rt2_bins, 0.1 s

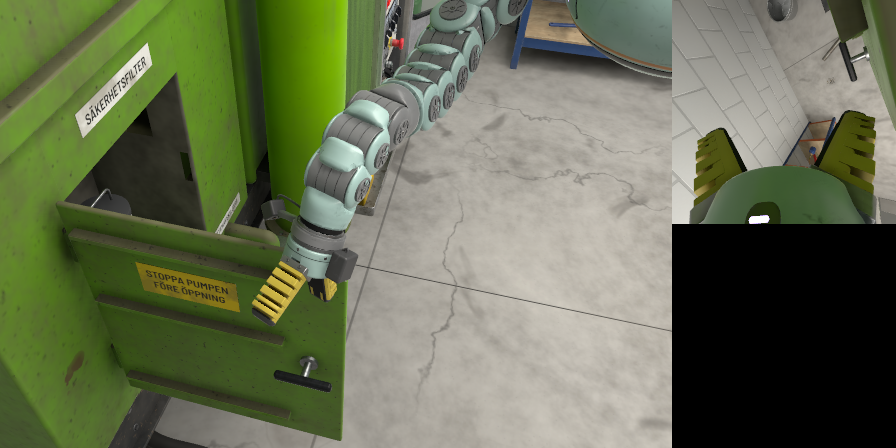R 447 547 1483, 19 46 -87, -32 -81 -50, 87. Camera 266 1021 2133, 18 -69 -70, -96 -26 1

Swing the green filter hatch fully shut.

0 126 119 128 129 128 121 1
